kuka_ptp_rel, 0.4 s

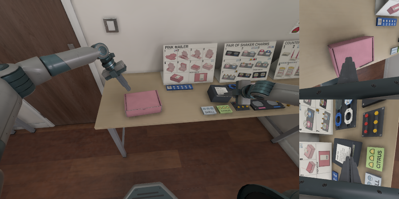R joints 96 79 -121 108 -137 39 -26, 628 -555 101, 64 -9 -77, -76 11 -64, 0. L joints 85 28 -91 76 109 -71 46, 690 75 150, -10 -43 -90, 8 -90 43, 0. Torso joints 736. Base. Head -5 48. Camera 134 -9 659, 66 -6 -75, -9 -100 0

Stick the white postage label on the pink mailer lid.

R: PTP_REL {A1 1.37, A2 0.55, A3 0.49, A4 0.42, A5 2.21, A6 1.10, A7 -2.20}
R: GRIP(0.0)
L: GRIP(1.4)
